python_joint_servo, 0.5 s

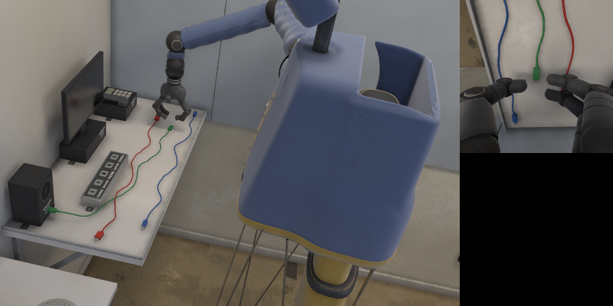R joints 78 74 -103 93 -66 -7 108, 625 -676 60, 1 -4 -100, 100 0 1, 32, tips 0 -28 159, 15 26 160, -15 27 160. Torso joints 896. Base. Camera 26 1228 1289, 14 -81 -57, -96 -25 13
arm.servo_j([1.353, 1.299, -1.795, 1.629, -1.146, -0.125, 1.888])
arm.gripper.move(0.032)
arm.move_thumb(0.000, -0.028, 0.159)
arm.move_index(0.015, 0.026, 0.160)
arm.move_middle(-0.015, 0.027, 0.160)
torso.move(0.896)
base.move(0.000, 0.000, 0.000)

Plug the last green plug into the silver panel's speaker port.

arm.servo_j([1.368, 1.295, -1.829, 1.626, -1.125, -0.127, 1.891])
arm.gripper.move(0.031)
arm.move_index(0.015, 0.027, 0.159)
